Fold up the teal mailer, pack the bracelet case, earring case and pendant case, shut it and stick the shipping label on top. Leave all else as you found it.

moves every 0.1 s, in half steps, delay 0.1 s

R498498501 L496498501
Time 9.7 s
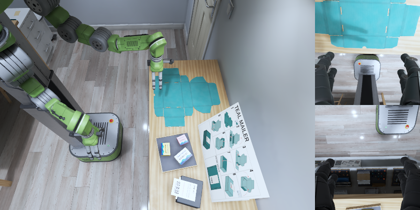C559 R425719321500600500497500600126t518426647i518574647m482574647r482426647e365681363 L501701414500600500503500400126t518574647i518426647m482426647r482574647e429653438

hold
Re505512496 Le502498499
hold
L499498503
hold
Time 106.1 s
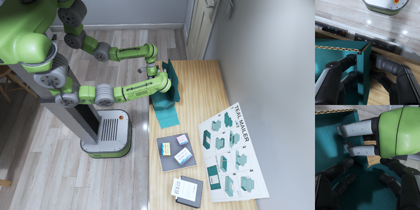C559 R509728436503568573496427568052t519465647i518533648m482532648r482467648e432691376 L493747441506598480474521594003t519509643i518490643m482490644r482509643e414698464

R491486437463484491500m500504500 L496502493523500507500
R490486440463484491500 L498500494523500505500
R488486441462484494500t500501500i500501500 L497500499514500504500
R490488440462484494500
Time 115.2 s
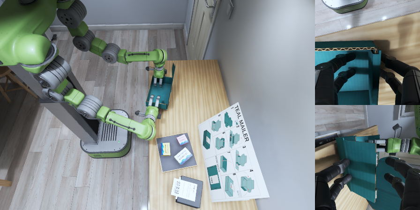C559 R498726386517539590507408539070t518457647i518543647m482543646r482457646e418691359 L505748444502600504522496597045t518530647i518469646m482468647r482530647e430696459

R506498517520500495500 Li500482503m500499502
R505500521514500497500t500499500r500501500
R505506521
R505512520500500500500 Li500482503m500500502
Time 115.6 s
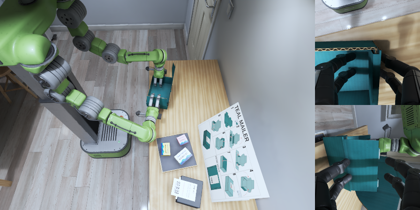C559 R499725389518525595505403525069t518458646i518543647m482543646r482458647e419693359 L505748444502600504522496597045t518530647i518470646m482468647r482530647e430696459

R503520516494500502500r500499500
R503524509492500503500r500498500 Lm500500501
R502520506494500502500r500494500
R501514504r500489501 Lm500500501
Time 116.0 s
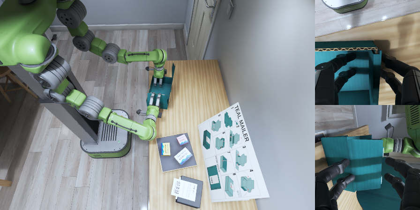C559 R500728392518528594505404527070t518457646i518543647m482543646r482466646e419694359 L505748444502600504522496597044t518530647i518470647m482469647r482530647e430696459

Rr500485501
Rr500482502
Rt500502500i500498500m500498500r500494502 Lm500501501
R502512499t500508500i500493500m500493500r500501502
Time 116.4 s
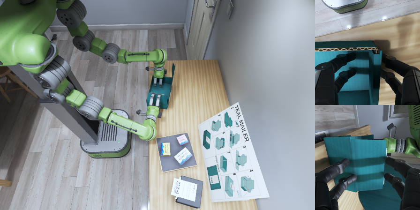C559 R500728392518529594505404528070t518457646i518543647m482543646r482469645e419694360 L505748444502600504522496597044t518530647i518470647m482469647r482530647e430696458

R501520496503500501500t500512500i500488500m500488500r500502502
R502520499492500503500t500512500i500488500m500488500r500501502
R502514506479500505500t500502500i500496500m500496500r500500501 Lm500502501
R504510511467500507500t500510498i500485497m500485497r500508498 Li500481502
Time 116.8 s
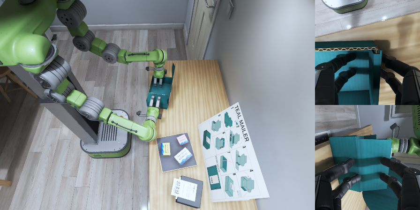C559 R500731391518530594505405529050t518468646i518534647m482534647r482478645e419694359 L505748444502600504522496597044t518530647i518470647m482469647r482530647e430696459

R505510513463500509500t500519494i500472491m500473491r500519493
R505510513461500509500t500523493i500468489m500469489r500521491
R505508513459500510500t500495502i500506502m500506502r500486504 Lm500502501
R505506515458500508500i500520507r500480506 Lm500502501
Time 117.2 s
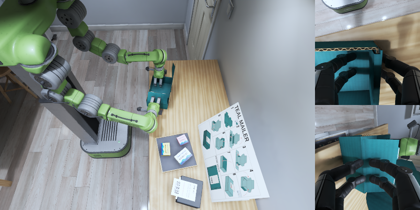C559 R500734392516556582511417555002t518488641i518506639m482507638r482490641e417693362 L505748444502600504522495597043t518530647i518471646m482469646r482530647e430696459

R503506516458500508500i500530509m500523508r500474507
R501514516459500510500i500525506m500517505r500473507
R503520516457500510500i500519503m500506501r500471506 Li500480503m500502501
R501524516460500512500m500501500r500468507
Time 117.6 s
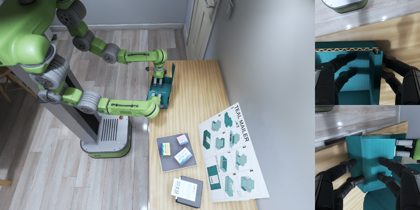C559 R500733393513577562514437576045t518472647i518533647m482530647r482486642e417690365 L505748444502600504522495597043t518530647i518471646m482470646r482530647e430696458

R500528519462500511500i500505501m500498500r500465507 Li500479503
R501534516468500511500i500496500m500497500r500462507
R501544515472500512500i500489499r500460507
R500554513474500511500i500488498r500458507
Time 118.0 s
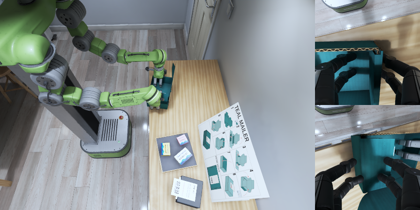C559 R501734395510591541517458589051t518472647i518539648m482528647r482484640e419687368 L505748444503600504522495598043t518530647i518471646m482470647r482530647e430696458

R499564511472498512500i500490498r500457508
R499564511481498513500i500491498
Ri500492499m500501500r500456509
Ri500492499
